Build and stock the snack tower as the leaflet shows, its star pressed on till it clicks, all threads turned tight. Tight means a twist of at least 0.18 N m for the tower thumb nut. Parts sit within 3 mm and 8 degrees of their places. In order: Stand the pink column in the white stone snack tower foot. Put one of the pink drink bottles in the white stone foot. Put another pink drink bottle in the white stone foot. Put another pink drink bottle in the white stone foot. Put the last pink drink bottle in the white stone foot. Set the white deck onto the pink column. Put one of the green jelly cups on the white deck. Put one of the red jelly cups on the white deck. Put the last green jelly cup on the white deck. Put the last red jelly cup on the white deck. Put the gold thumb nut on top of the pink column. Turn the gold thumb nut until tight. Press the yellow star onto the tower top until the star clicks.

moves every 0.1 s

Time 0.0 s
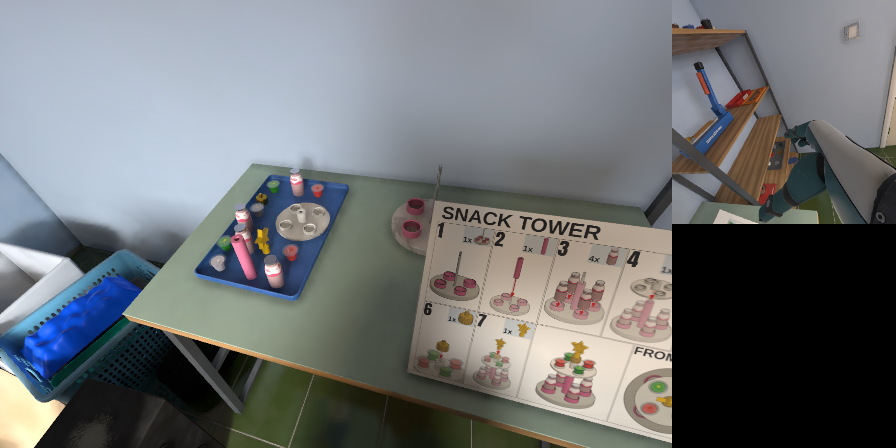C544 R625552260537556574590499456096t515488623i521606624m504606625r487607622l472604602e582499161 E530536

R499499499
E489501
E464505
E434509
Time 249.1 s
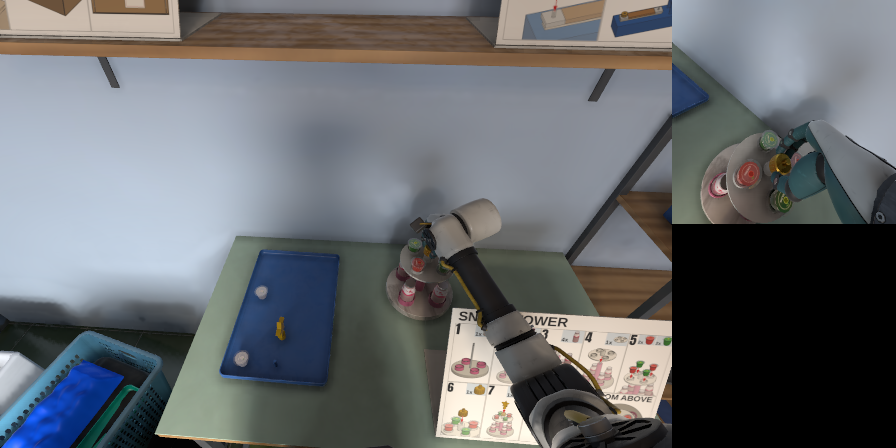C544 R559655384499600500495500600025t515529624i524567625m507570625r490543556l478542551e575623280 E480543

R503498498500537499500
R502499498499551500500
R502499497499555499500
R502499497499540499500
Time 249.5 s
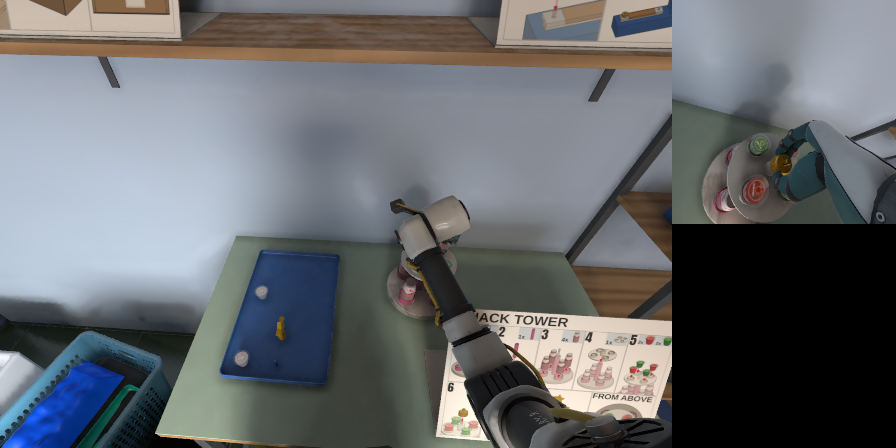C544 R559655384499600501555500583024t514529623i525566625m507571625r490543556l478542551e558627284 E480543

R501499495499518499500t503510498m499492498
R500499494499505499500t504508498m499490497
Rm499489497
hold
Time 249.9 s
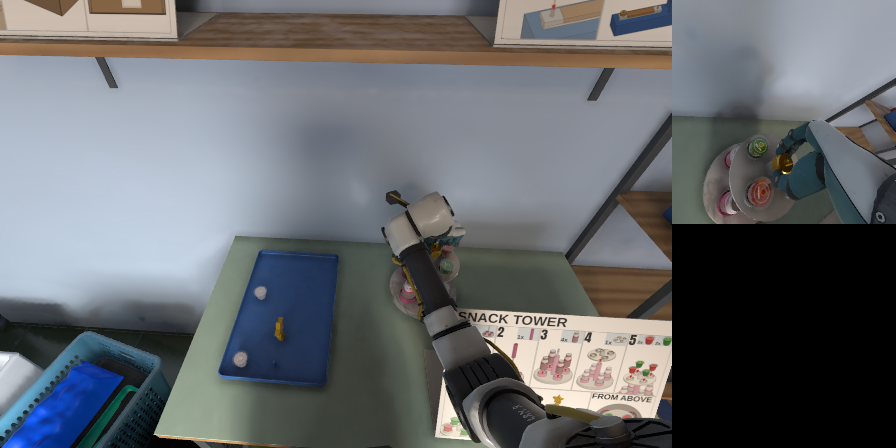C544 R559655384500600501568499573023t515532623i524567626m506572625r490543556l478542551e552627285 E480543

Rt501506498i498491497
hold
R498500496499508501500
R498500496499529501500
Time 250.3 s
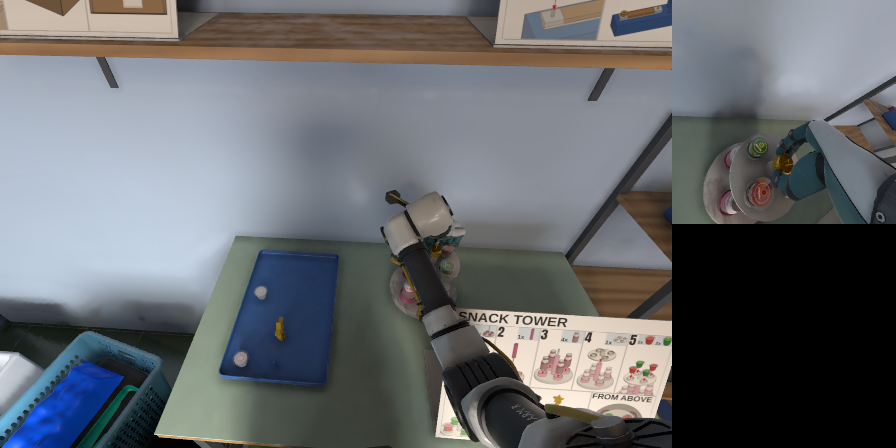C544 R559655384500600501571499570023t515531623i524566625m506572625r490543556l478542551e552626286 E480543

R498500496499546501500m500489497
R497501495499554500500
R498501494499547500500i499497499
R498501493498527500500m499488496
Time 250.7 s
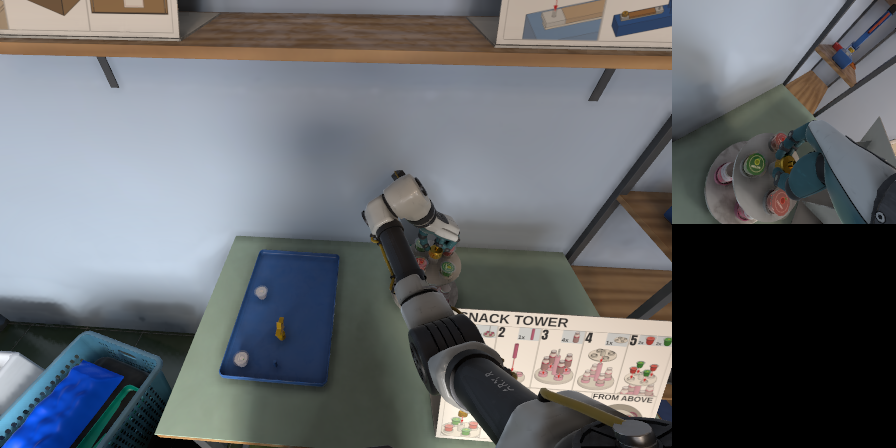C544 R560654384501600502600499510017t516534622i523559623m507572625r490543556l478542551e540618299 E480543

Ri500501501
Rt499503500m499489497
Rm499489497
R495501495499500501500i500499500
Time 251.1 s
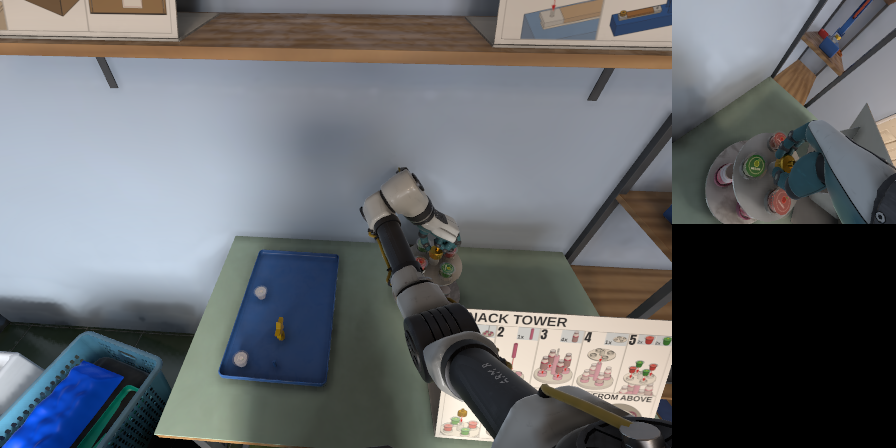C544 R560654384501600501600499502017t517535623i523561624m507572626r490543556l478542551e538616301 E480543

Rt499501500m499492498
Rt500500499i500499500m500498500
Rt500498500i500501500m500501500
Rt500496500i500503500m500502500
